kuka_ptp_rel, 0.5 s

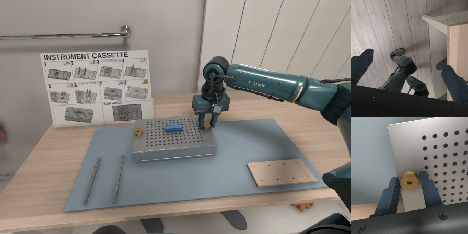R joints 76 56 -77 100 -98 92 -128, 470 -286 907, 0 0 -100, 16 99 0, 33. L joints 113 101 -101 127 -87 102 -101, 287 423 982, 1 1 -100, 79 -62 0, 110. Torso joints 372. Base. Camera 109 -30 1309, 71 -27 -65, -35 -94 0

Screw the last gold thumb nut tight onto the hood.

R: PTP_REL {A1 0.20, A2 0.08, A3 -0.15, A4 0.05, A5 0.13, A6 -0.07, A7 -18.95}
R: GRIP(0.1)
